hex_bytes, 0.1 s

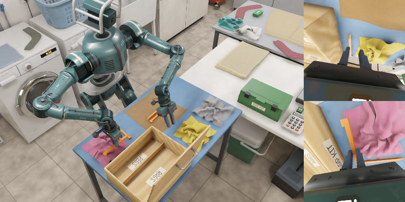R -242 1194 848, 8 100 -5, -71 9 70, 12. L 66 1187 970, 24 88 -42, 75 11 65, 28. Base. Camera 2084, -3 72 70, 100 4 0

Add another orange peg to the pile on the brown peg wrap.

7C38137F97CC8007FAED379F7DB8457D87C976EBBF800800800
